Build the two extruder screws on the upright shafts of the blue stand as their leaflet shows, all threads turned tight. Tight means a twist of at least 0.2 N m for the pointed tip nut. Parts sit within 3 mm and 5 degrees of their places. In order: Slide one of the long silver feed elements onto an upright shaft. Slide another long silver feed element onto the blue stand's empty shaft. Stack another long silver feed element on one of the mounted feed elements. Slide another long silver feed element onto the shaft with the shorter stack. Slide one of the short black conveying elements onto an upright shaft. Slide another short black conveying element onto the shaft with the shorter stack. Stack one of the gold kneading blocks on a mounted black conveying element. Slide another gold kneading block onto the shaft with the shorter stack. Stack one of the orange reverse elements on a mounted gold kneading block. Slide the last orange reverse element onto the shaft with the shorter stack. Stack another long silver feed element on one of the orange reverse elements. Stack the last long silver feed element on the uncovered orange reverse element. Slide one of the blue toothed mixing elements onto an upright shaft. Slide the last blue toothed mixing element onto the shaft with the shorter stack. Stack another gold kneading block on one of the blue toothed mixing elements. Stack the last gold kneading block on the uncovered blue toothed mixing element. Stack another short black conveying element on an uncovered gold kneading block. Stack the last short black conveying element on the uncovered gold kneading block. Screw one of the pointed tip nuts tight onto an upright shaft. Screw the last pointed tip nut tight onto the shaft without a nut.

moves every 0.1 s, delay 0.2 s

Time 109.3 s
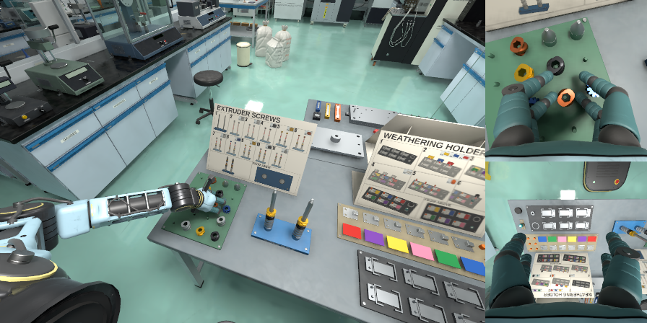C546 R626566272500600500405500532112t519434631i519566631m481566631r481434631e617528198 L475667360534581548581500442036t519526631i519474631m481479631r481521631e399590293 E519546

Lm500510499r500490499
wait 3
L499494500
L500486499
L503472498500501499500
L509459495500503499500
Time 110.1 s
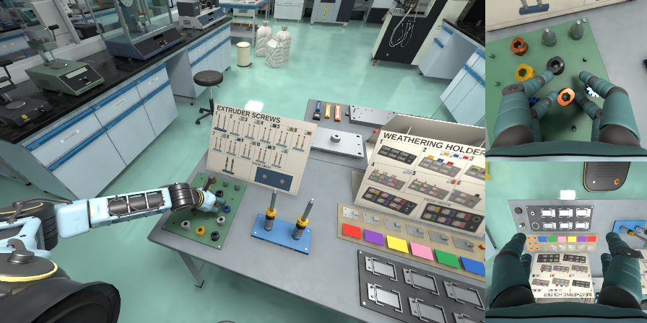C546 R626566272500600500405500532112t519434631i519566631m481566631r481434631e617528198 L475667360534581548581500442036t519526631i519474631m481479633r481520633e399590294 E519546

L520450489500507500500e494481507
L531445484500511500500
L539445480500513500500
L543446478500514500500
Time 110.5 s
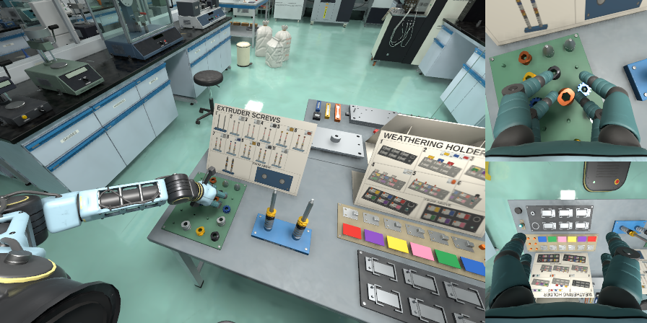C546 R626566272500600500405500532112t519434631i519566631m481566631r481434631e618528198 L478654358536581547579500439036t519526631i519474631m481479633r481520633e397584294 E519546

L545447476500514500500
L545447476500514500500
L545447476499514500500
L545447476499514500500e529500526
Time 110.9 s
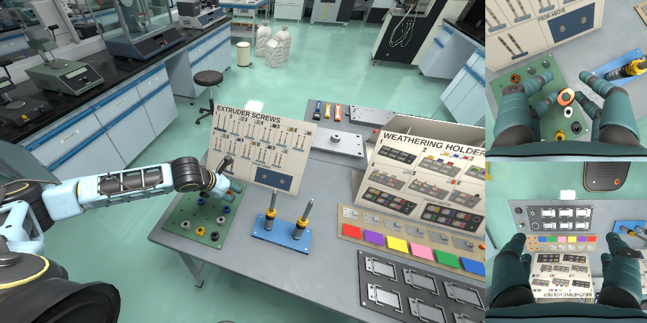C546 R626566272500600500405500532112t519434631i519566631m481566631r481434631e617528198 L493634351543581541568500427036t519526631i519474631m481479633r481520633e399582299 E519546

L547448476500515499500e535498528
L547452477500514499500e540497528
L544465480500512499500
L537480484500509500500
